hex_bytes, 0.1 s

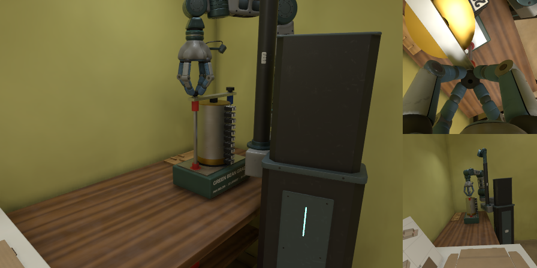R -21 105 962, 0 100 0, -48 0 -88, 24, tips 0 -21 157, 22 0 157, 0 22 157, -21 0 157. Base. Camera 478, 0 26 97, 100 0 0

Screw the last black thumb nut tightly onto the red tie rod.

8008008008017FFAB6F19800800800800800800800800800800800800800800800
